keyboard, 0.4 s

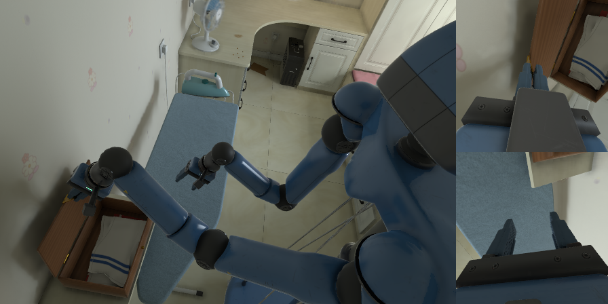R -24 947 659, -49 87 6, -86 -50 11, 60. L -314 765 463, -60 80 8, 79 61 -10, 8. Base. Camera 2036, 10 75 65, 99 -14 0

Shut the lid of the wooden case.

L> d67 f23 s10 i1 j10
